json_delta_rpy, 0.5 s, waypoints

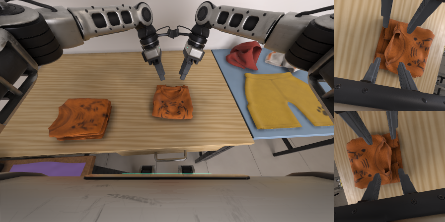R 510 -69 897, -25 30 -92, 97 1 -26, 40. L 510 20 896, -24 -31 -92, -97 -1 26, 40. Base. Head 0 58. Camera 108 0 1232, 53 0 -85, 0 -100 0

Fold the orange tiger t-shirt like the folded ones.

{"right": {"position": {"x": -30.0, "y": -79.3, "z": 12.1}, "rotation": {"roll": -3.1, "pitch": -12.5, "yaw": 1.2}, "grip": 0.39}, "left": {"position": {"x": -30.4, "y": 58.6, "z": 1.4}, "rotation": {"roll": -5.2, "pitch": -11.4, "yaw": 0.7}, "grip": 0.39}, "base": {"forward": 0.2, "left": 0.0, "turn_left": 0.0}, "head": {"pan": 0.0, "tilt": 0.1}}
